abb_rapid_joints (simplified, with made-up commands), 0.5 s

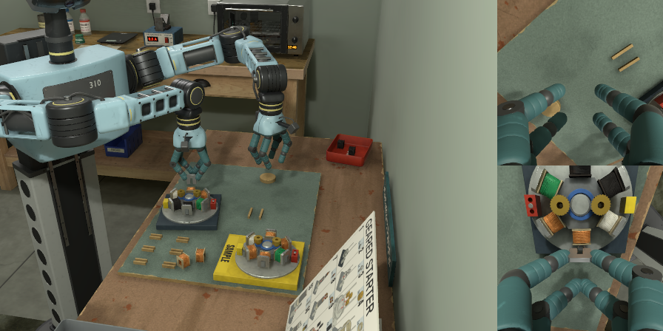R joints 96 -13 -93 81 -84 86 53, 343 156 97, 1 -1 -100, -76 -65 0, 18, tips 19 -17 130, 19 17 130, -19 5 130, -19 -4 131. L joints 113 59 -112 98 -79 87 -59, 489 304 129, 0 -1 -100, -9 -100 1, 30, tips 18 23 131, 19 -23 131, -19 -23 131, -19 23 131. Torso joints 670. Base. Camera 1252 -618 733, -60 66 -46, 74 67 -1
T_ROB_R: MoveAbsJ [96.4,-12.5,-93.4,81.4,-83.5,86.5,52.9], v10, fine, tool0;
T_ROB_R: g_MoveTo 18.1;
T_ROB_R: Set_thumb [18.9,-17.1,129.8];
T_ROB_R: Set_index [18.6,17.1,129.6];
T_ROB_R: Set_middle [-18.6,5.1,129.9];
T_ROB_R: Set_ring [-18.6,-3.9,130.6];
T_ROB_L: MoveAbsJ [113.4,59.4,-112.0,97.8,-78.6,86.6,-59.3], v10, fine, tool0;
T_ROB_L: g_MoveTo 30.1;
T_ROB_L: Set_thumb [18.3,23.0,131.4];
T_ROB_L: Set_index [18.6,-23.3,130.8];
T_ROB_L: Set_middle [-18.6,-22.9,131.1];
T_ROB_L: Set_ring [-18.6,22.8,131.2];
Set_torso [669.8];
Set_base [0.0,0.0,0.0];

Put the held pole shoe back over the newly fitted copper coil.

T_ROB_R: MoveAbsJ [95.5,-12.4,-95.0,82.5,-84.9,85.1,52.9], v30, fine, tool0;
T_ROB_R: g_MoveTo 3.5;
T_ROB_R: Set_thumb [18.8,10.9,114.9];
T_ROB_R: Set_index [19.6,-25.9,97.6];
T_ROB_R: Set_middle [-18.6,-33.1,95.5];
T_ROB_R: Set_ring [-18.6,35.7,93.8];
T_ROB_L: g_MoveTo 30.0;
T_ROB_L: Set_middle [-18.6,-23.1,131.0];
T_ROB_L: Set_ring [-18.6,23.0,131.2];
Set_base [0.0,-0.1,0.0];
